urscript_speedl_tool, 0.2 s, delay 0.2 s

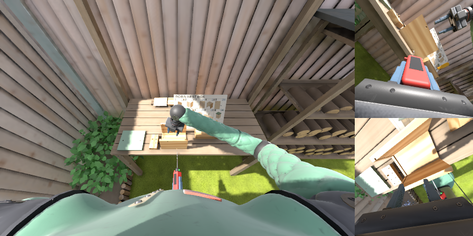R -29 687 409, -16 99 -1, 94 15 -30, 50. L 0 863 158, -1 1 100, 70 -71 1, 42. Base. Head 0 52. Camera 1644, 0 79 61, 100 0 0

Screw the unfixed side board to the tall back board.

speedl(in_tool([0.055, -0.007, 0.002, -0.10, -0.03, -0.94]), a=5) # right
rq_move(139) # right
speedl(in_tool([0.000, 0.000, 0.000, 0.00, 0.00, 0.00]), a=5) # left
rq_move(181) # left
set_base([0.000, 0.000, 0.00])
set_head([0.00, 0.00])
